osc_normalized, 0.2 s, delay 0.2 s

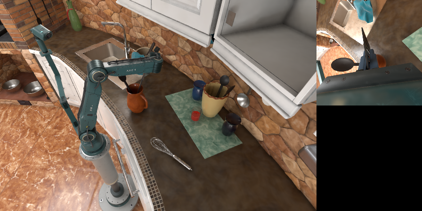R 444 86 309, 19 65 -73, 75 -58 -33, 6. Camera -35 -649 921, 42 54 -73, 79 -62 0

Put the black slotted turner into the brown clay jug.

[0.000, 0.000, 0.000, 0.000, 0.000, 0.000, 0.20]
